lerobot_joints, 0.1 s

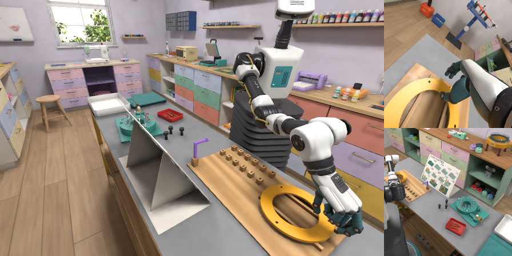R joints 61 -5 57 12 -79 -23, 713 -134 72, 0 0 -100, 89 46 0, 46, tips 15 16 124, 24 77 125, 6 77 125, -10 40 66, -22 39 60. Torso joints 270. Base. Camera 1008 -524 504, -88 7 -46, 7 100 1
{"j1.pos": 61.3, "j2.pos": -5.1, "j3.pos": 56.7, "j4.pos": 11.7, "j5.pos": -78.5, "j6.pos": -23.2, "grip.pos": 48, "thumb_x.pos": 15.0, "thumb_y.pos": 16.1, "thumb_z.pos": 124.4, "index_x.pos": 23.7, "index_y.pos": 77.4, "index_z.pos": 125.4, "middle_x.pos": 6.5, "middle_y.pos": 76.9, "middle_z.pos": 125.1, "ring_x.pos": -9.8, "ring_y.pos": 40.4, "ring_z.pos": 65.9, "little_x.pos": -21.5, "little_y.pos": 39.1, "little_z.pos": 59.7, "t1.pos": 269.7, "forward.pos": 0.0, "left.pos": 0.0, "turn_left.pos": 0.0}

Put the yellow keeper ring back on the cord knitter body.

{"j1.pos": 60.3, "j2.pos": -4.6, "j3.pos": 57.1, "j4.pos": 12.6, "j5.pos": -77.0, "j6.pos": -23.7, "grip.pos": 48, "thumb_x.pos": 15.1, "thumb_y.pos": 16.0, "thumb_z.pos": 124.4, "index_x.pos": 23.5, "index_y.pos": 77.9, "index_z.pos": 125.4, "middle_x.pos": 6.5, "middle_y.pos": 77.0, "middle_z.pos": 125.1, "ring_x.pos": -9.9, "ring_y.pos": 40.5, "ring_z.pos": 66.0, "little_x.pos": -21.0, "little_y.pos": 39.3, "little_z.pos": 60.1, "t1.pos": 269.7, "forward.pos": -0.1, "left.pos": 0.1, "turn_left.pos": 0.0}
